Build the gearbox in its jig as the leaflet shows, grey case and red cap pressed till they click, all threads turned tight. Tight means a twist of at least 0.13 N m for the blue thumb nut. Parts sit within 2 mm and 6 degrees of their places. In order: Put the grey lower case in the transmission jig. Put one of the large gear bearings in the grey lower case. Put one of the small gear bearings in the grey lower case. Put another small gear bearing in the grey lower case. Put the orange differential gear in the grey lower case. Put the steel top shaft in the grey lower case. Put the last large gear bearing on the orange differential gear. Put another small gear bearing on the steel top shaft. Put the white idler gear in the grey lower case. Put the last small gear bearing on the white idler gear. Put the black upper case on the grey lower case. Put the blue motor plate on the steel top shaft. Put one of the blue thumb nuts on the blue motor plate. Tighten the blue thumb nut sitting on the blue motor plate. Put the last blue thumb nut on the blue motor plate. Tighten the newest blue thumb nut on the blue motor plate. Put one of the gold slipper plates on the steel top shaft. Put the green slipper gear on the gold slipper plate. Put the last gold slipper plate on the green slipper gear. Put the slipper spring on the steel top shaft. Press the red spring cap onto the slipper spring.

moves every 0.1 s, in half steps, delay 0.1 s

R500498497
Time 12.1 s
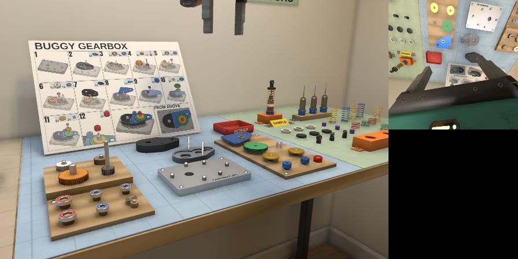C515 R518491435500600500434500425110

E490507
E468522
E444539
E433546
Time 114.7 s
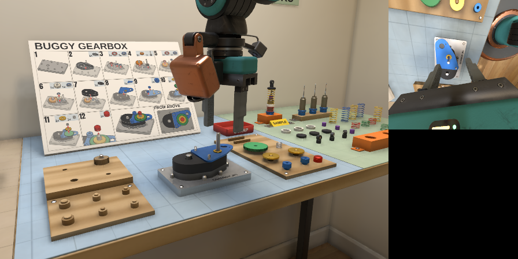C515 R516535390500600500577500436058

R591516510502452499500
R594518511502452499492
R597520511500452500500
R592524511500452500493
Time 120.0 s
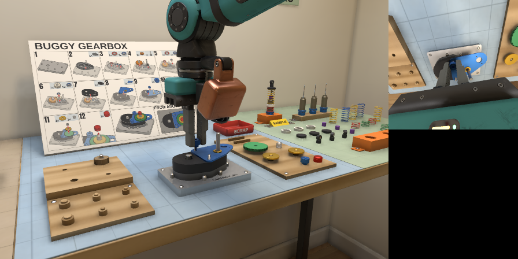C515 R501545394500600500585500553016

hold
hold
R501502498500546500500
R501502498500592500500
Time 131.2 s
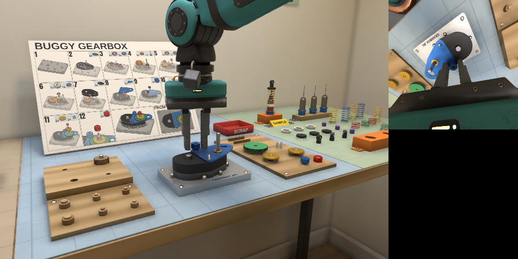C515 R501547394501600500403501474023

R501498498499356502500
R501498498499356502500
R501498499500356500500
R502498499500356500500
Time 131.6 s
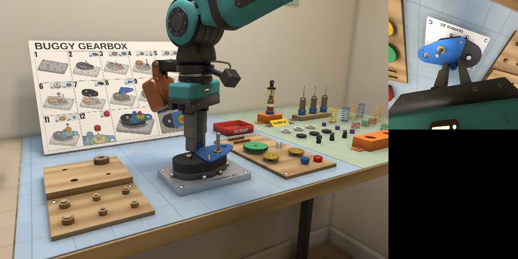C515 R501547394500600500454500411023

R502498499500356500500
R502498500500356500500
R502498500500356500500
R501498498498356499500
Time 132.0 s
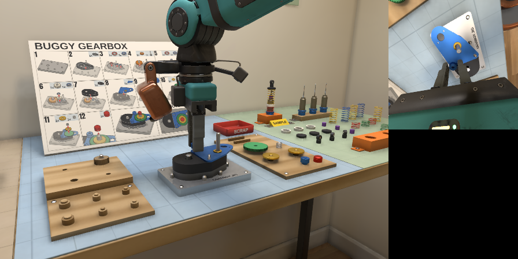C515 R501547394500600501536501407023

R501498498498356499500
R501498498498356499500
R502498499500356500500
R502498499500356500500
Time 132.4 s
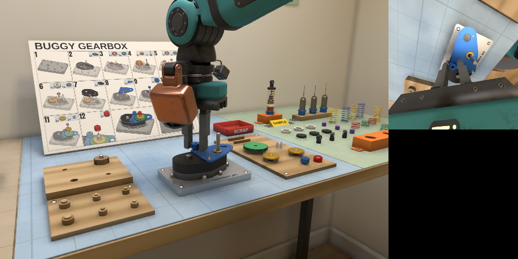C515 R501547394500600500593500464023

R500498500500356500500
R500498500500370500500
R500498500500448500500
R501498498500538500477
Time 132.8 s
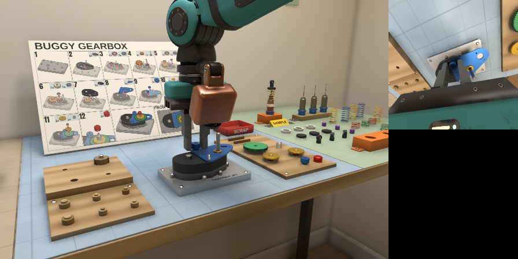C515 R501547394500600500591500540023

R501498498500606500500
R503498499500634500500
R502498498500642500500
R502498498500644500500
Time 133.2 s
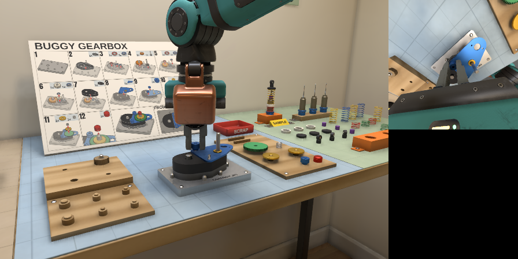C515 R501547394500600500599500487016

R501498498500644500500
R502498499500644500500
R502498499500644500500
R501498498500644500500
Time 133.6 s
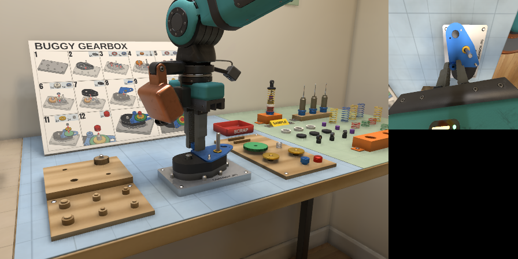C515 R501547394500600500557500418015

R503498499500644500500
R502498499500644500500
R502498498500644500500
R502498498500644500500
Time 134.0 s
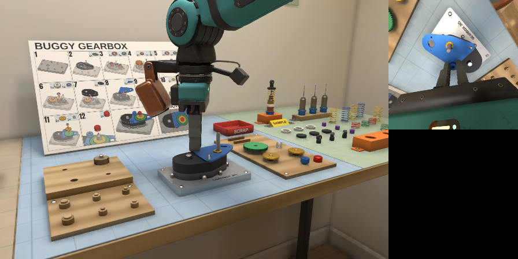C515 R501547394500600500477500403015

R503498497500644500500
R503498498500644500500
R503498497500644500500
R502498497500644500500
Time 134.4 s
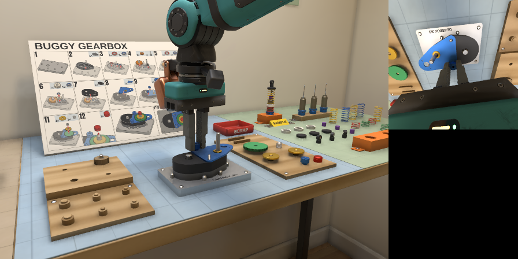C515 R501547394500600500413500451015

R503498497500644500500
R502498498500644500500
R502498498500644500500
R502498498500644500500
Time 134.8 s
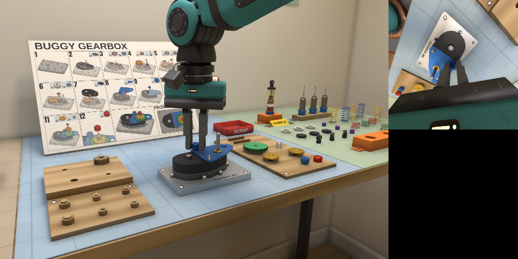C515 R501547394500600500405500532015

R501498497500646500500
R502496499500646500500
R501496498500644500500
R501496498500644500500
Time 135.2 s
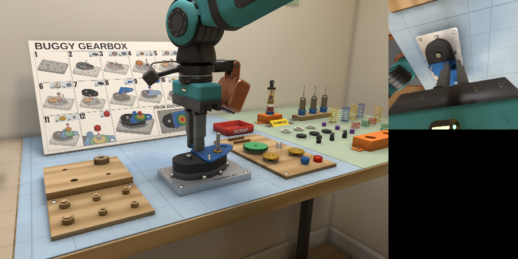C515 R501547394500600500461500592015

R502496499500644500500
R502496498500636500500
R502496498500598500500
hold
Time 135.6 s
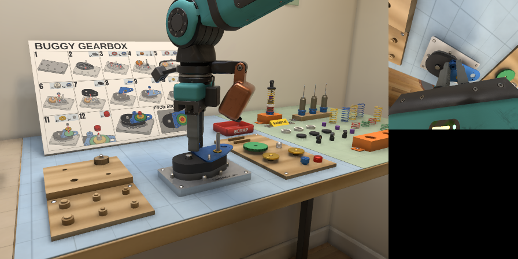C515 R501547394500600500539500592015

R502496499500520500500
hold
hold
hold
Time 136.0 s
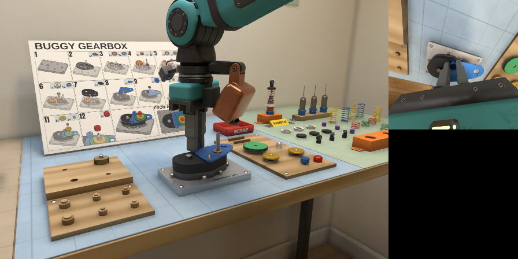C515 R501547394500600500553500585015

R502496499500454500510
R502496499500406500507
R502496499500370500500
R501498497500360500500
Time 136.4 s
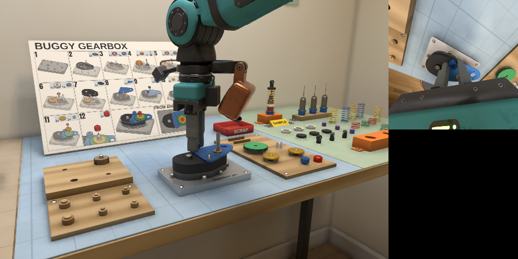C515 R501546394500600500524500597022

R502500498500358500500
R500498498500356500500
R501498498500356500500
R501498498500356500500
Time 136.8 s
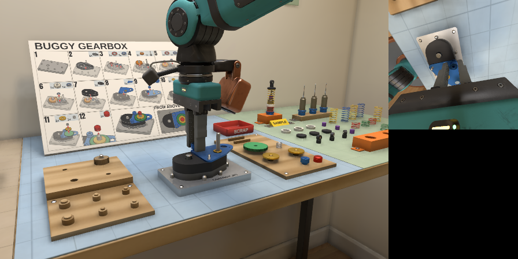C515 R501547394500600500445500584022

R501498498500356500500
R502498499500356500500
R502498499501356502500
R502498499501356502500
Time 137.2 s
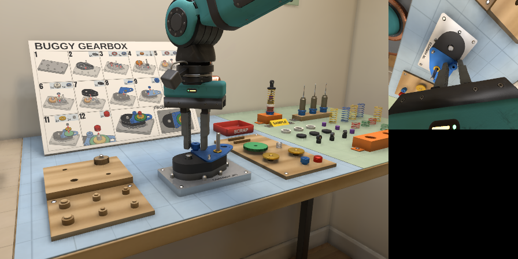C515 R501547394501600500401501516022

R502498500500356502500
R502498498500356500500
R501498498500356500500
R501498498500356500500
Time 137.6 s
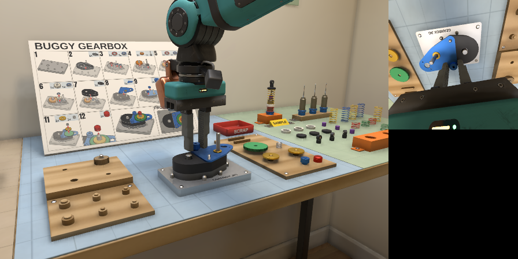C515 R501547394500600500422500437022

R501498499500356500500
R502498499500356500500
R502498499500356500500
R502498500500356500500
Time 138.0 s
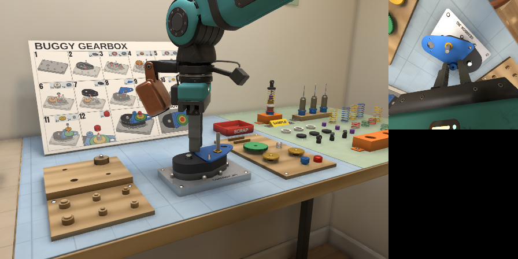C515 R501547394500600500495500400022

R502498500498356500500
R501498498498356499500
R501498498500356500500
R501498498500356500500
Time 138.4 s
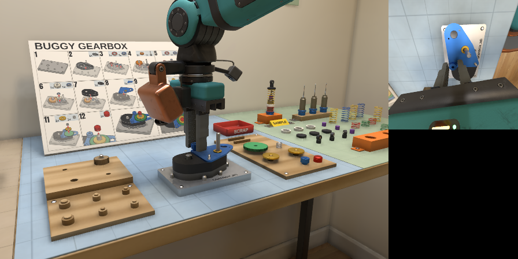C515 R501547394500600500570500429022

R502498499500356500500
R500498500500356500500
R500498500500356500500
R502498500500370500500
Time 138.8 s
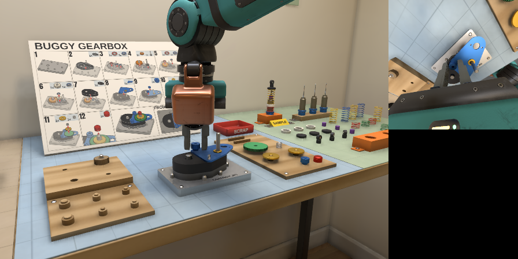C515 R501547394500600500600500505022

R502498498500448498500
R501498498501538498477
R501498498500606500500
R503498499500634500500
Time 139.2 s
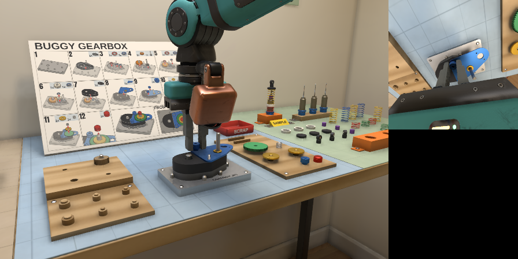C515 R501547394500600500596500527016

R502498500500642500500
R502498500500644500500
R502498500500644500500
R502498499502644499500
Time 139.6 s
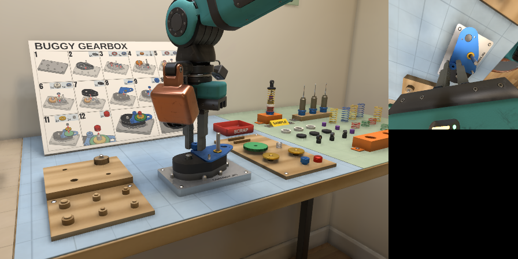C515 R501547394500600500586500448016

R503498500502646499500
R503498500500646500500
R503498499500646500500
R504498499500644500500
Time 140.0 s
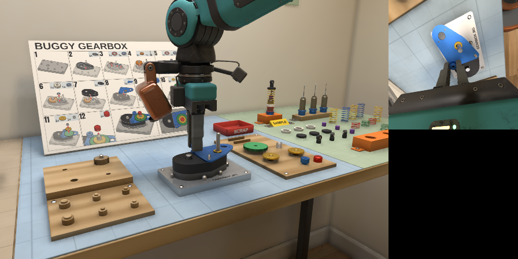C515 R501547394500600500519500402016

R504498498500644500500
R504498498500644500500
R503498497500644500500
R503498498500644500500
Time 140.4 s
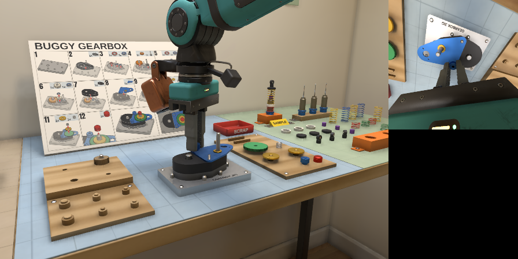C515 R501547394500600500440500420016

R503498497500644500500
R502498497500646500500
R503496497500646500500
R503496496500644500500
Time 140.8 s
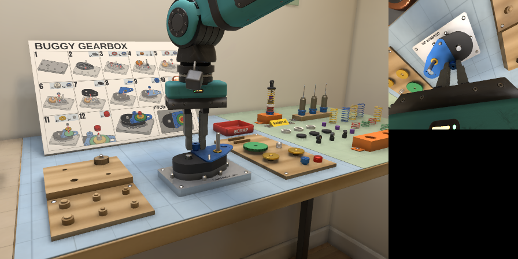C515 R501547394500600501400500491016

R502496496498644500500
R502496498498644500500
R501496497500646500500
R502496496500644500500
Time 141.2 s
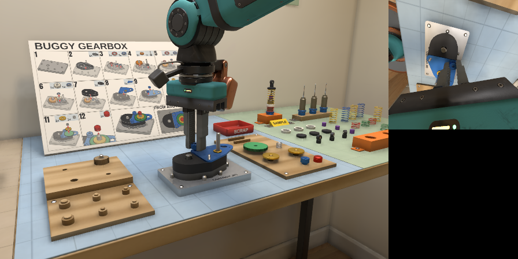C515 R501547394500600501427500568016

R501496496500644500500
R501496498500644500500
R501496498500644500500
R500496498500636502500
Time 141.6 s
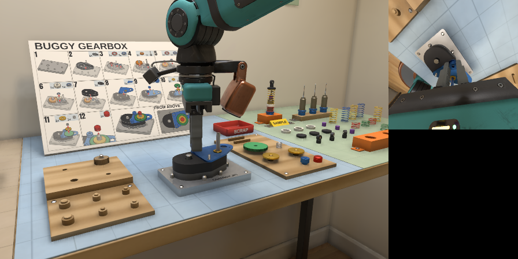C515 R501547394500600500501500600016

R500496498500598502500
hold
R502496499500520500500
hold
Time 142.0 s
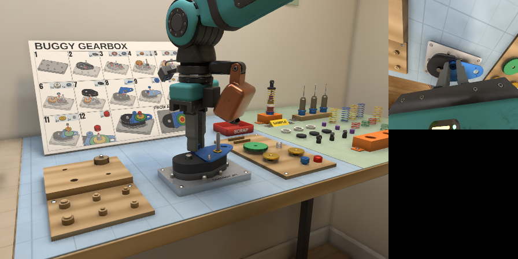C515 R501547394500600500551500586016

hold
hold
R502496499500454500510
R502496499500406500507
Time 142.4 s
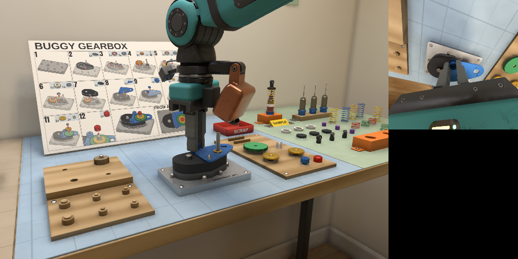C515 R501547394500600500552500585016

R501496497500370500500
R499498498500360500500
R500498498500358500500
R500498500500356500500
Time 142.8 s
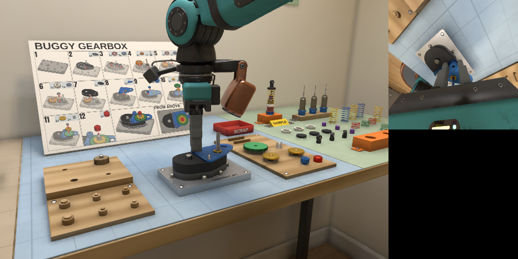C515 R501546394500600500484500599023

R502498499500356500500
R503498499500356500500
R501498498500356500500
R502498499500356500500
